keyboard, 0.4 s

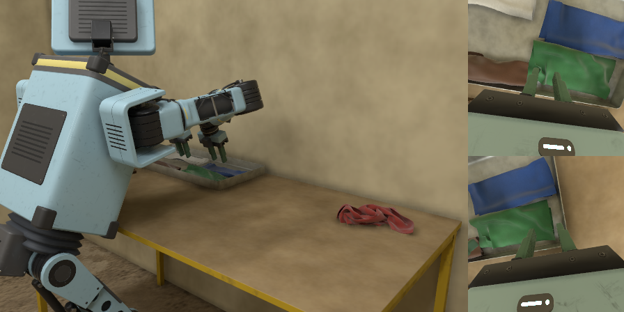R -55 453 1671, 25 92 29, 76 0 -65, 42. L -203 472 1805, 23 93 27, 76 0 -65, 29. Base. Camera 1366, 0 26 97, 100 -1 0

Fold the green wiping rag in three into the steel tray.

L> a3 f46 s14 k2 j2 x6
